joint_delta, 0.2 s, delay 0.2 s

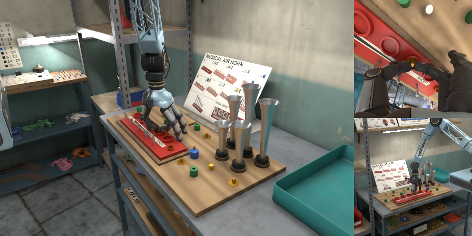R joints -10 54 14 109 -30 21 100, 628 218 55, -1 1 -100, 59 -81 -1, 4, tips 0 -16 158, 30 95 176, 0 12 160, -30 96 175. Torso joints 709. Base. Camera 210 -593 523, 48 77 -42, 84 -54 -4

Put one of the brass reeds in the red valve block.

R500503499499500497499496t500504498i500500500m500493497r500499500
